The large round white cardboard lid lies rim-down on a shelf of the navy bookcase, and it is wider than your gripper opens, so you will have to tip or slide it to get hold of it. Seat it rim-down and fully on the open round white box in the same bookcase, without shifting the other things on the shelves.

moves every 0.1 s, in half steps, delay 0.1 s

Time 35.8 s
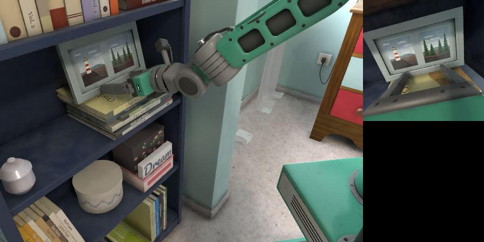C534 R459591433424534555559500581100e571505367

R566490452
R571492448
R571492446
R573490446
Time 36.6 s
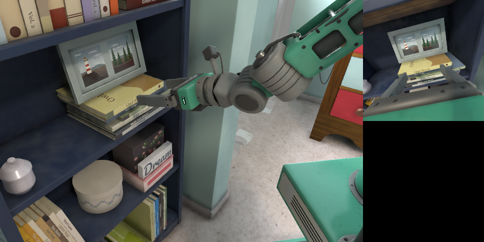C534 R485587413424534555559500581100e592495356

R517498487
Re492494497
hold
hold
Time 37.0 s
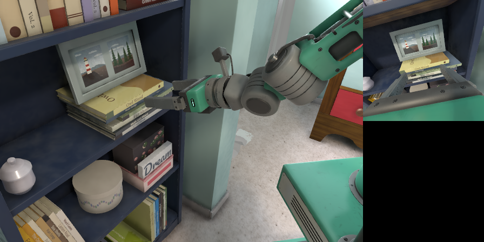C534 R489587411424534555559500581100e596493355

hold
hold
hold
hold
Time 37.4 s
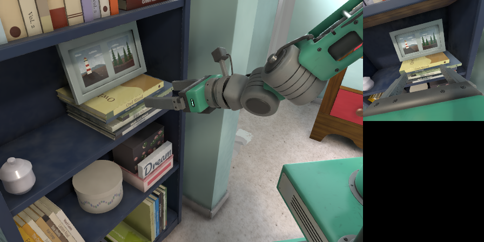C534 R489587411424534555559500581100e595493355

hold
hold
hold
hold
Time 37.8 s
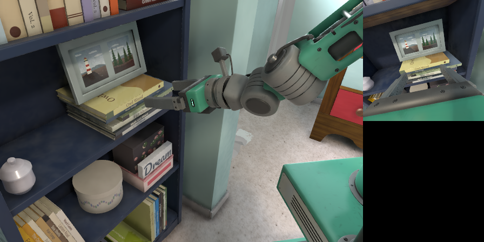C534 R489587411424534555559500581100e595493355

done
